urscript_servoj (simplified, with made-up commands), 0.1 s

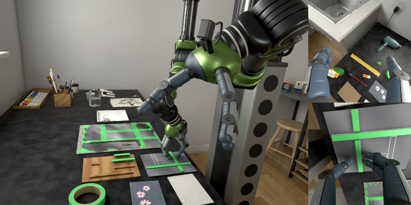R joints -54 -7 80 31 -98 51, 192 27 24, 0 0 -100, 100 1 0, 25, tips 0 -22 145, 12 20 146, -12 19 146. L joints 61 -15 134 55 -95 65, 376 479 367, 58 40 -71, 57 -82 0, 126, tips 0 75 145, 12 -74 147, -12 -74 147. Torso joints 761. Base. Camera 501 760 486, -26 -92 -29, -96 26 6
right: servoj([-0.9383, -0.1203, 1.3887, 0.5441, -1.7105, 0.8832])
right: rq_move(205)
right: set_thumb([0.000, -0.022, 0.145])
right: set_index([0.012, 0.020, 0.146])
right: set_middle([-0.012, 0.019, 0.146])
left: servoj([1.0659, -0.2576, 2.3417, 0.9619, -1.6594, 1.1298])
left: rq_move(0)
left: set_thumb([0.000, 0.075, 0.145])
left: set_index([0.012, -0.074, 0.147])
left: set_middle([-0.012, -0.074, 0.147])
set_torso([0.761])
set_base([0.000, 0.000, 0.0000])

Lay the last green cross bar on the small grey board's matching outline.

right: servoj([-0.9275, -0.1381, 1.4735, 0.5495, -1.7695, 0.9172])
right: rq_move(227)
right: set_thumb([0.000, -0.016, 0.144])
right: set_index([0.012, 0.015, 0.145])
right: set_middle([-0.012, 0.016, 0.146])
